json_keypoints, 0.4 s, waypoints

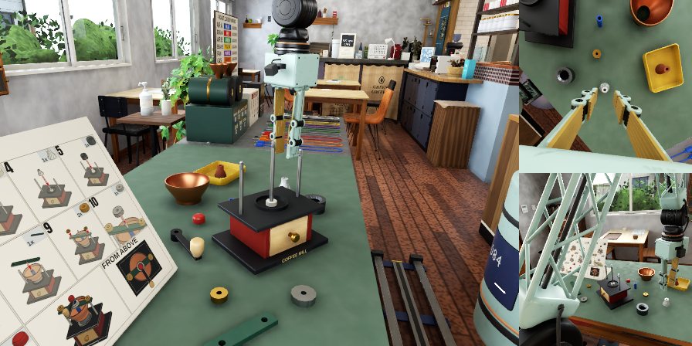R 599 -251 127, 2 0 -100, 75 -66 2, 42. Camera 503 674 380, 17 -93 -34, -98 -19 2
{"arm": {"points": [597.6, -250.0, 246.6, 576.2, -229.9, 126.2, 622.8, -271.2, 127.1]}}

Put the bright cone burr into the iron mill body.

{"arm": {"points": [598.9, -250.4, 167.2, 575.6, -229.7, 47.2, 622.1, -271.1, 47.2]}}
